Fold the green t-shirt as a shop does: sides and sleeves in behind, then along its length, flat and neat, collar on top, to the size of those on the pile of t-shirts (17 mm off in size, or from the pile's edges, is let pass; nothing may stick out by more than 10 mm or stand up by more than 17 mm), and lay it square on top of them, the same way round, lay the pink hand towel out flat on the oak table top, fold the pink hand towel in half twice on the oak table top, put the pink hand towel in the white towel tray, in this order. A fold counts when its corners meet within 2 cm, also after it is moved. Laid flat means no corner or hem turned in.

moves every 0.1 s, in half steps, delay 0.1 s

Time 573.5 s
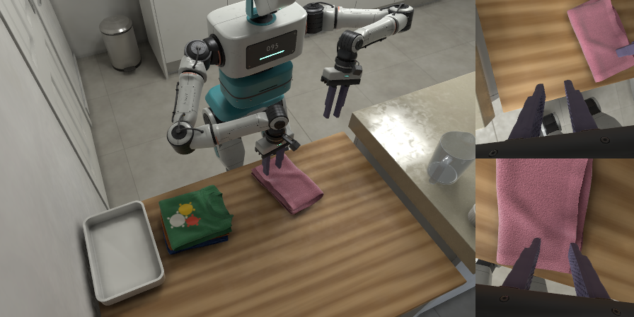C551 R524776456499600500417500444045e451720447 L576743491488594469407478470031e640690562

R534498484
R524498490
hold
R503500499
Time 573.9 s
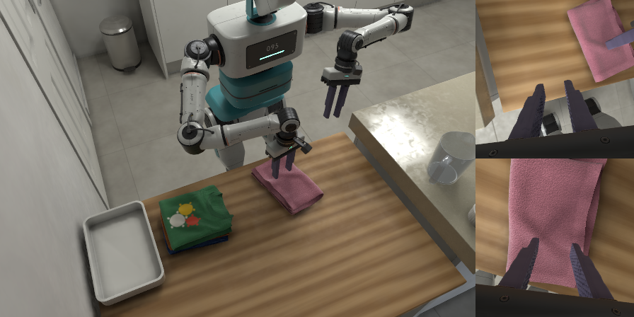C551 R532775453499600500418499443050e458720446 L576743491488594469407478470031e640690562

hold
R500500500
hold
R502506501
R502512501
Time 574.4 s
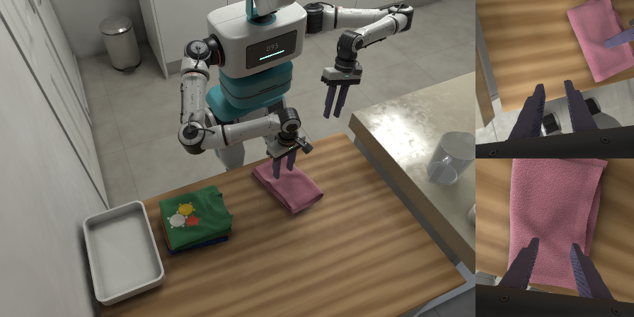C551 R532775452500600500418500443050e459720446 L576743491488594469407478470031e640690562

R502522501
R502528501
R504530502
R504528502
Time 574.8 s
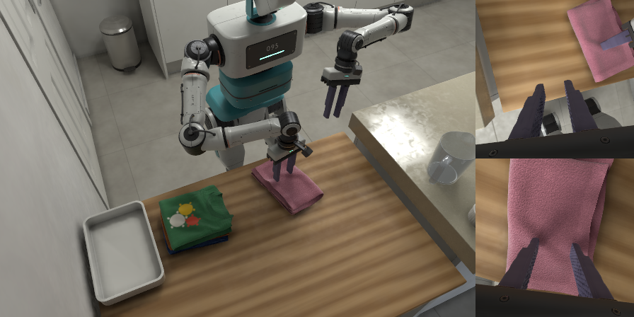C551 R533780453500600500418500443050e459722447 L576743491488594469407478470031e640690562

R502522501
R502514501
R498508504
R495504509500502500500
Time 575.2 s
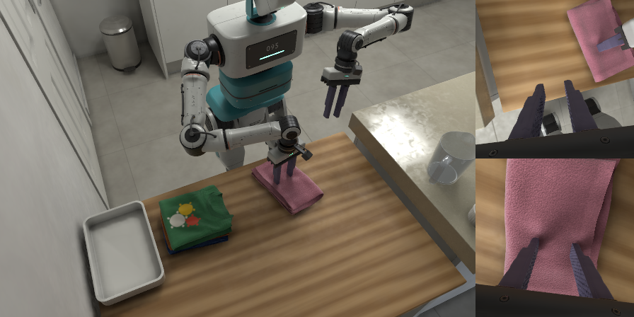C551 R533784453500600500418500443050e459724447 L576743491488594469407478470031e640690562

R491504516500504500500
R489504521500504500500
R487502525502506501500
R486502526502506501500
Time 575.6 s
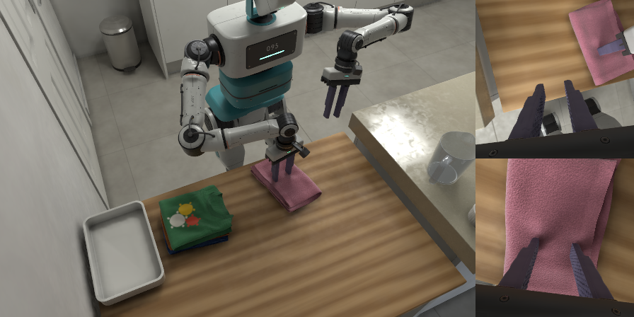C551 R532784456500600499416500445050e458724448 L576743491488594469407478470031e640690562

R486504526502506501500
R486504526502506501500
R486502526502506501500
R486502529500506500500
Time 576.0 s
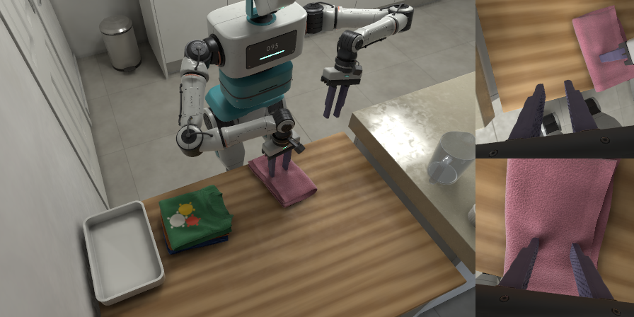C551 R529784461500600500414500449050e456725448 L576743491488594469407478470031e640690562

R486504529500506500500
R486504526502506501500
R487502525
R487502525502504501500
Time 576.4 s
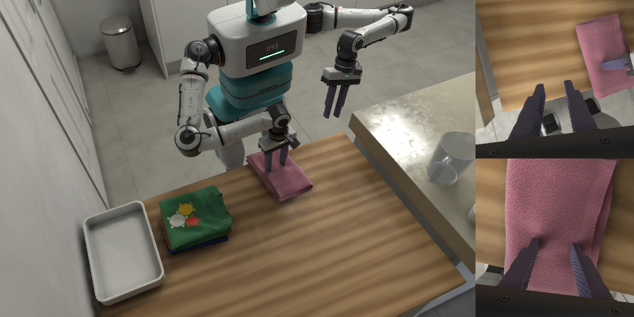C551 R527784467501600499412500453050e454727448 L576743491488594469407478470031e640690562

R489504519501504503500
R491504513501504503500
hold
hold
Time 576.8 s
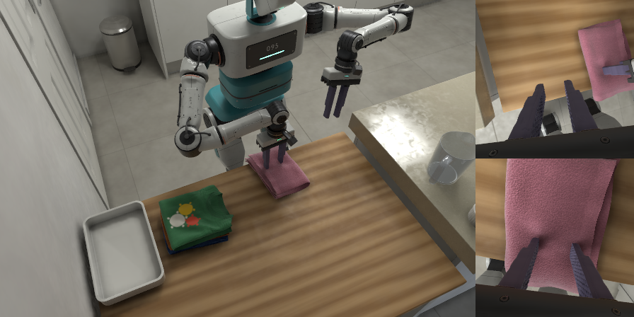C551 R525784470500600499411500455050e454727449 L576743491488594469407478470031e640690562

hold
hold
R499492502 L513496509501500498500
R500478500 L525492521502498496500
R505466496500498500500e507476490 L536490531504498493500
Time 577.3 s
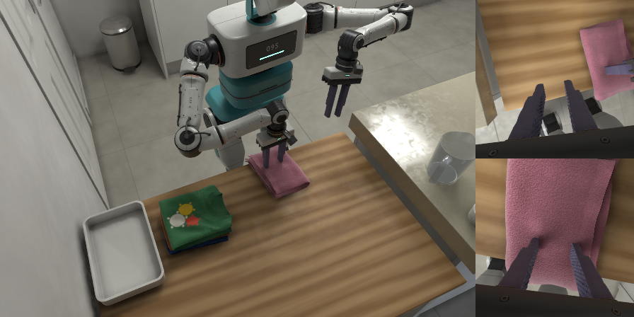C551 R525782470500600500411500455050e454727448 L579742493489595469407479469031e640690565

R511460492497496501503e515460485 L542490536507498492500
R516464491492486502500e525454484 L537490532506496494500
R524472490486476501505e534454487 L528492524
R528480490483472502500e541462491 L520496518
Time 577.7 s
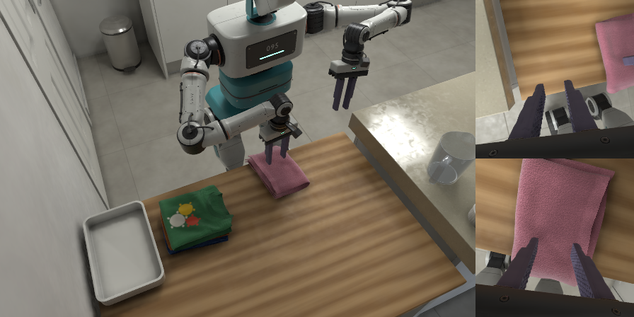C551 R528775469499600495414497448055e457720446 L586740499494596472407484467031e641689571

R531484489481472501500e543472496 L517496514502500496500
R533484490481472501500e540468497 L516496513
R531484489483470502505e538460498 L514496512502498496500
R531486489483470502500e537462500 L516496513
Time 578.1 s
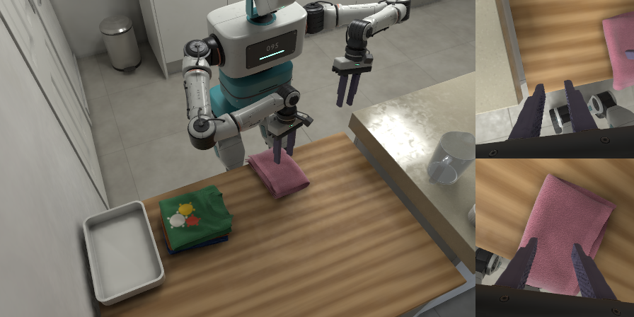C551 R534772466501598482427488432060e466712445 L589739502495596473407486467031e641689576

R533486490483472502500 L516496513503500499500
R533486490481472501500 L514496512503500499500
R531484489481472501505 L514494512502498496500
R530486491483470502500 L514496512
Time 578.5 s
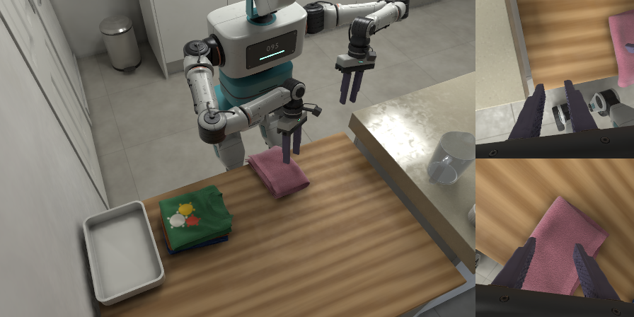C551 R542768464505594467446475420065e476705445 L593738506497597474407488465031e641689580

R532486492483470502500 L516496513502500496500
R533486490481472501500 L516496513
R531484489481472501505 L516496513501498498500
R531484489483472502500 L516496513501498498500
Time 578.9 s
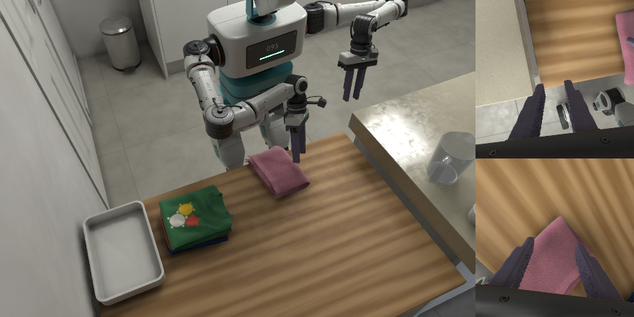C551 R548765462511590458463464414070e480702446 L596737508499597475407490465031e641690582

R533484490483470502500 L514496512502498496500
R531486489483470502500 L514496512
R531486489481472501505 L516496513504500497500
R531486489481472501500 L516496513
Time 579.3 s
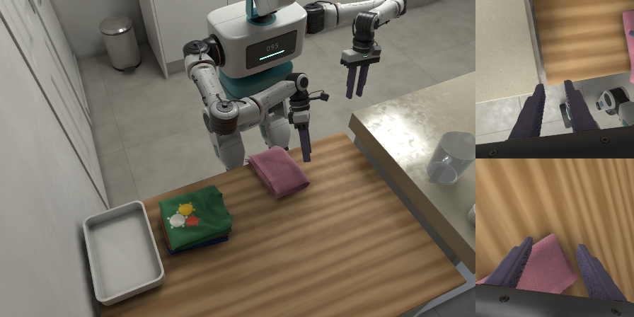C551 R555762460519584450483452414075e483698447 L599737511501597476407492464031e641690586

R533486490483470502500 L514496512501498498500
R532486492483470502500 L516496513501498498500
R532484492483472502504 L516496513502498496500
R531484489483472502500 L515496510
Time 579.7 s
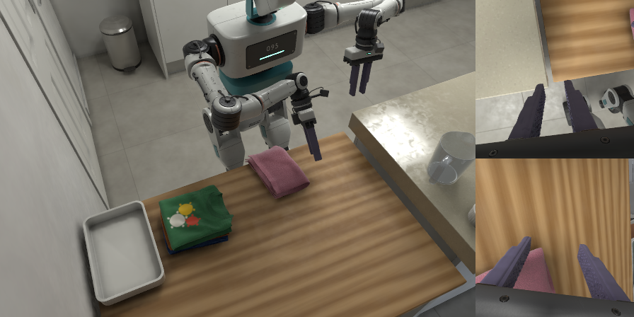C551 R562759458530577444502441420079e485695448 L603736514502597477407494463031e641691589

R531486489484472500503 L514496512502500496500
R531486489482470499500 L516496513
R531484489481470501500 L516496513501498498500
R531484489483472502500 L516496513501498498500
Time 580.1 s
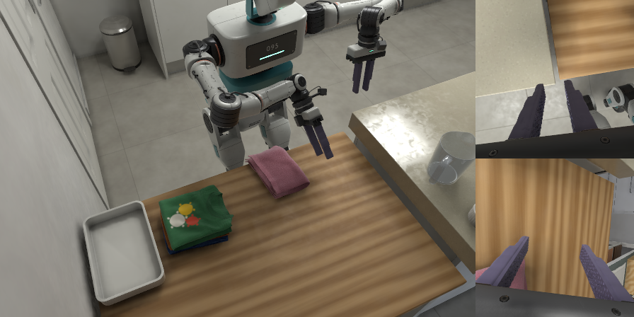C551 R570755455543569442522429432082e484691448 L606735517505598478407496462031e640691593

R533486490483472502505 L516496513504500497500
R533486490481472501500 L514496512504500497500
R531486489483472502500 L514496512
R528486490483472502500 L514496512501498498500
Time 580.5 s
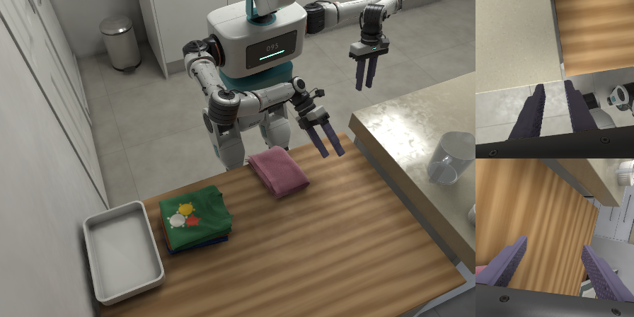C551 R576753454553563443534423447087e483689448 L609734519506598480407498462031e640691595

R525488491486474501503 L512496511502498496500
R521490495488480500500e493484501 L510496507
R514492496493488501500e496490500 L508498507
R507496499496494500500e498498499
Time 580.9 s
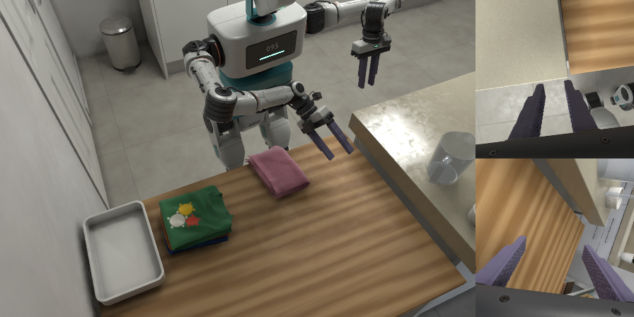C551 R581750452562558446543418461090e481686447 L611733521508598481408500461031e639692597

R503500499
hold
hold
B499500499
B493500495
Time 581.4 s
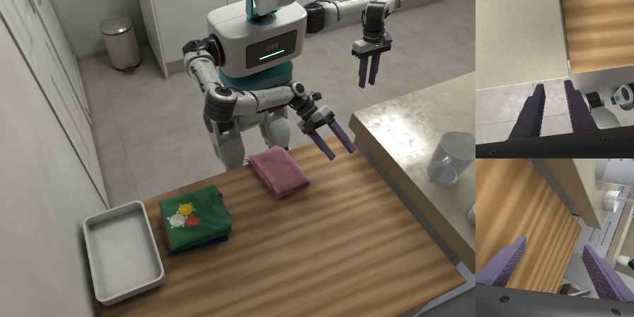C551 R582750452563557447543418463090e481686447 L612733522508598481408500461031e639692598

B482500486
B469501475
R496496503 L497498501 B457501465
R497498501 B448502458
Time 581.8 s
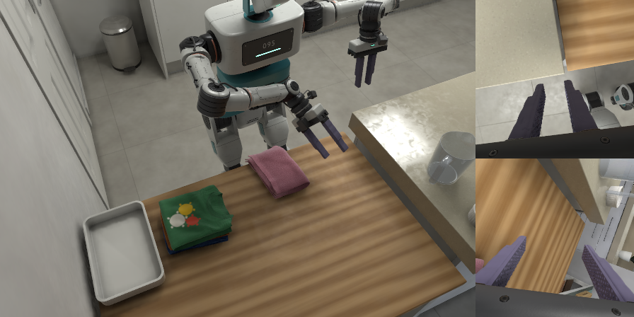C551 R574750455560557444542418461090e473686455 L607733523507598481406500465031e637692598

B442502453
R497500501 B438503449
B436503448
B437503449
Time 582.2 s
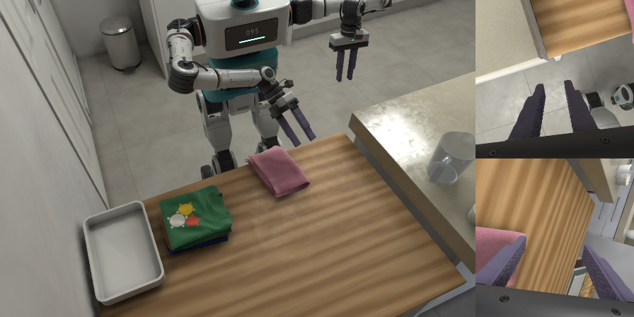C551 R548750469552557437536418456090e448686483 L590733532504598480402500478031e631692602

B442503453
B449503458
B458502465
B469501474
